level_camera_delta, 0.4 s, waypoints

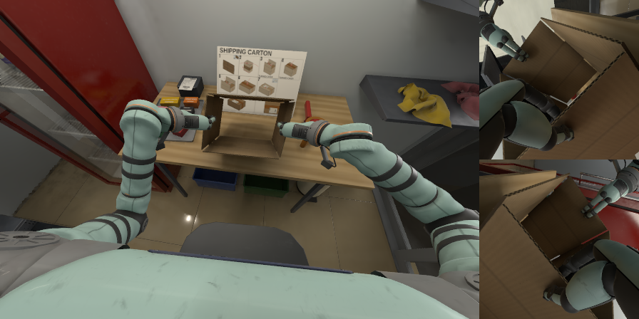R 149 375 363, 6 57 82, -99 -6 11, 0, tips 13 34 104, 17 43 105, 5 43 105. L -112 374 392, 7 58 81, -99 -5 12, 0, tips 12 -35 104, 17 -44 105, 2 -45 105. Base. Camera 617, 0 84 54, 100 0 0

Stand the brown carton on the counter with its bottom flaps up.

R491462529458482482500t505533479i498479488m499486492 L489463531459482483500t506465478i499521487m501515491 B500500500
